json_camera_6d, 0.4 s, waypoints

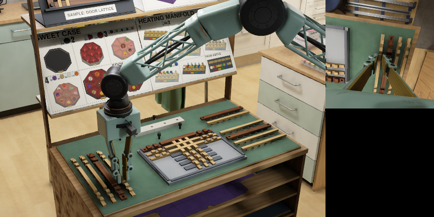R -138 221 1568, 1 89 45, -87 22 -43, 18. Base. Camera 950, 0 -89 -45
{"arm": {"position": [-0.138, 0.221, 1.568], "rotation": [0.488, 0.390, -0.781, -0.873, 0.224, -0.434], "gripper": 0.018}, "base": [0.000, 0.000, 0.000]}

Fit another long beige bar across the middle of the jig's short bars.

{"arm": {"position": [-0.139, 0.224, 1.570], "rotation": [0.488, 0.391, -0.780, -0.873, 0.222, -0.435], "gripper": 0.000}, "base": [0.000, 0.000, 0.000]}
